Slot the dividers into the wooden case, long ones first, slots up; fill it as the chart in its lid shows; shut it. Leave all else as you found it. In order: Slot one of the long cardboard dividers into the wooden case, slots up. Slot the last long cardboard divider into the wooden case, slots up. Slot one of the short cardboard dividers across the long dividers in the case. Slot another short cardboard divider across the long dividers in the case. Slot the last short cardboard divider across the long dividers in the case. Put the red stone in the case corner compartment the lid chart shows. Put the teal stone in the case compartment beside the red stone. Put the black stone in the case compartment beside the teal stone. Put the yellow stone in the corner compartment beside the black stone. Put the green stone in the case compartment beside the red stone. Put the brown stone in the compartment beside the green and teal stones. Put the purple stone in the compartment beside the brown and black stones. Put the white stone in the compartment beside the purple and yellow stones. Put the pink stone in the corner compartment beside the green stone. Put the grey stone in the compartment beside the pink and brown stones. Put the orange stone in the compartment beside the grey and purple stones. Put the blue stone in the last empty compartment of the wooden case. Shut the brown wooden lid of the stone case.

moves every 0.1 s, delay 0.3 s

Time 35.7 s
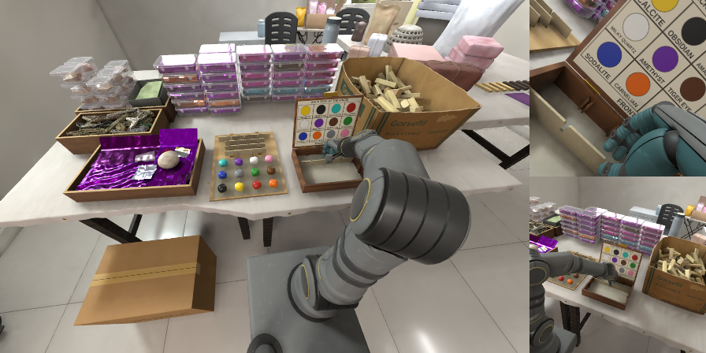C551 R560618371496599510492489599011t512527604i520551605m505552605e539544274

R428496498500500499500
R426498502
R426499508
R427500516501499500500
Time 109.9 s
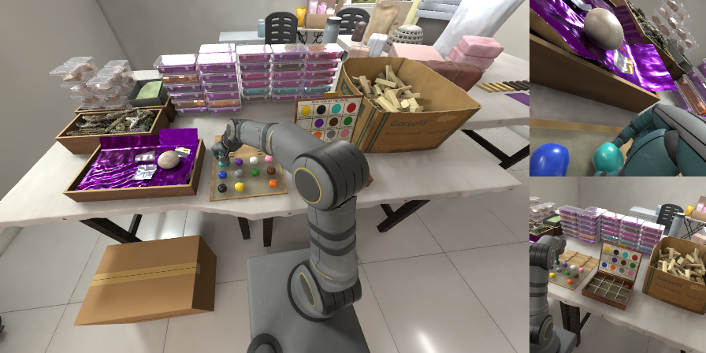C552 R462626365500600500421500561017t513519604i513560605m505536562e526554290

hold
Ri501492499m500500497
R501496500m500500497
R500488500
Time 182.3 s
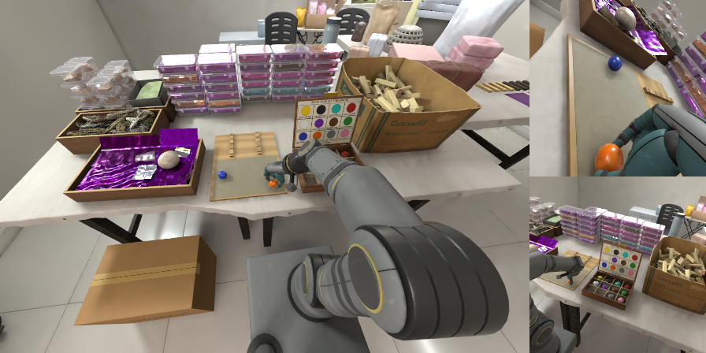C551 R508622344500600500421500561016t513519604i512559605m505536557e534544259

R538463504
R555477506
R567489507500500500500m500501499
R571496508
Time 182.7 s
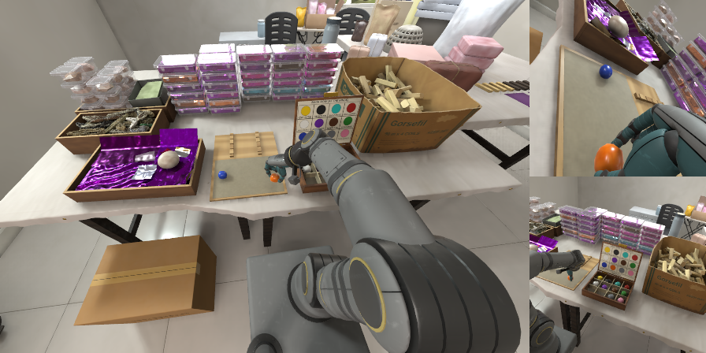C551 R509613344500600500421500561016t513519605i513559606m505536555e534544255

R573499508
R573501508
R571503507
R561508506
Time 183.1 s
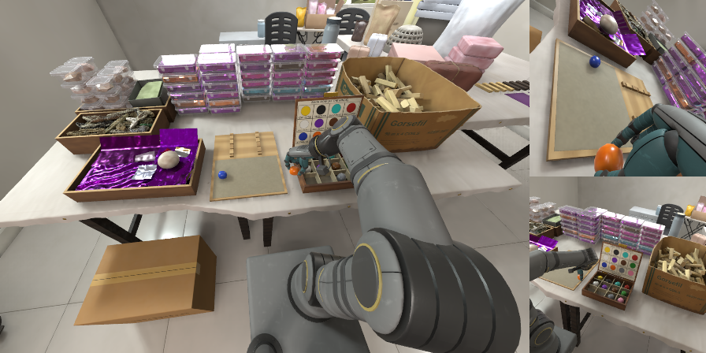C551 R527607346499600500421500561016t513519605i513559606m505537553e535544258

R544513504
R526514503
hold
hold
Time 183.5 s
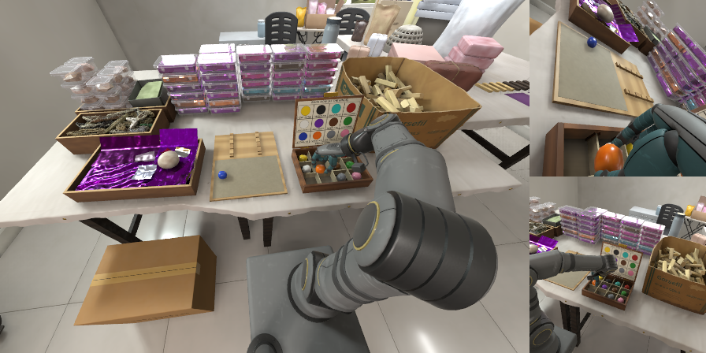C551 R549608348499600500421499561016t513519605i513559606m505537553e538543267

hold
hold
hold
R500507501
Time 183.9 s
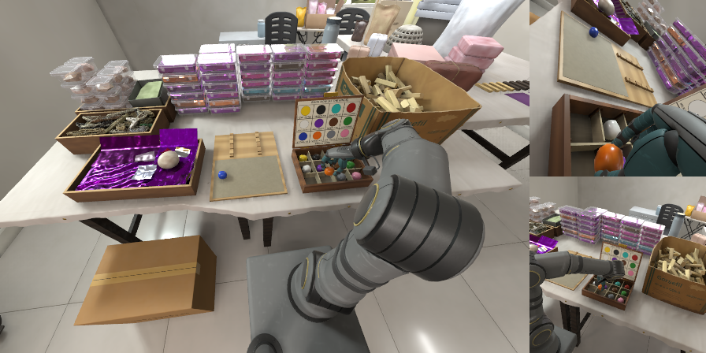C551 R555611349500600500421500561016t513519605i513559606m505537553e539543271

R500514501
R501523501
R500528500
R501526500
R500522500t501506499i500494499
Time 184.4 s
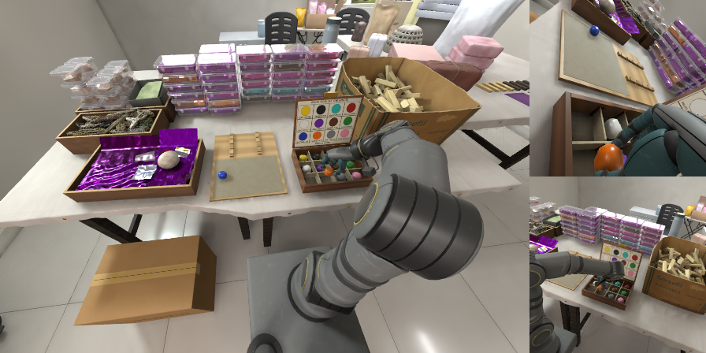C551 R556612349500600500421500561016t513519605i513559606m505537553e539543272

R500514501t500502500i500498500
R500508500t500499500i500501500
Rt500499500
Rt500499500i500501500
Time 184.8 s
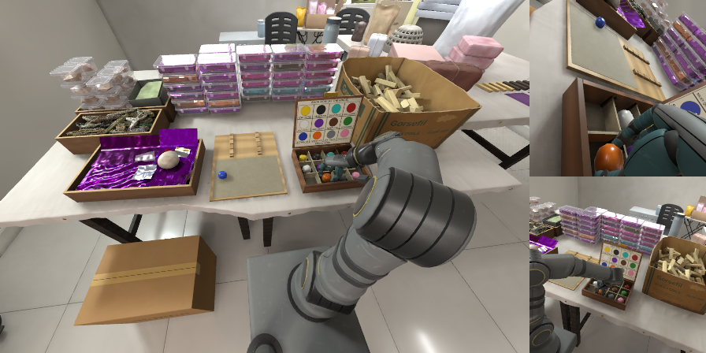C551 R556621349500600500421500561016t513519605i513559606m505537553e540544274

hold
Rt500498500
hold
Ri501500500
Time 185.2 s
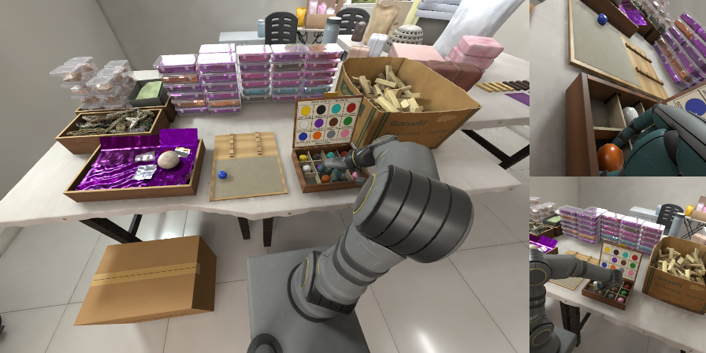C551 R556623349500600500421500561018t513519605i513561606m505537553e540544275

R500500500t500497500
R500493500
R500484500t500495500i501501500
R496467500t500492499i500505499m500499503
R489455501t500495500m500500505
R470459502t500498500i499503500m500500505
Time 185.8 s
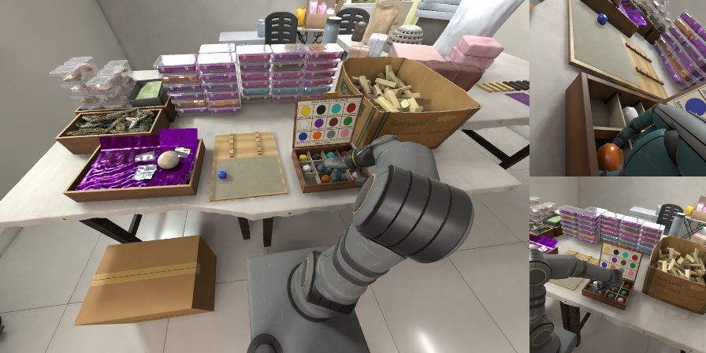C551 R556623349500600500421500561018t513519605i513561606m505537553e540544275

R451471502t500501500m500500505
R435486503m500500504
R428495503i500499500m500500503
R425499504m500500502
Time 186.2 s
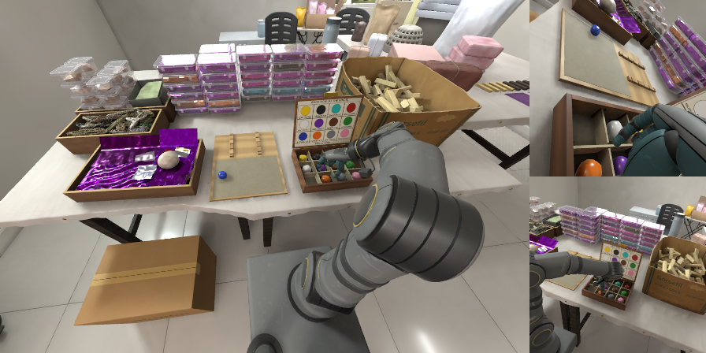C551 R553612349500600500421500561027t512512604i513566605m505537557e539543270

R425501504e491501488
R425501504
R425502503
R425502503
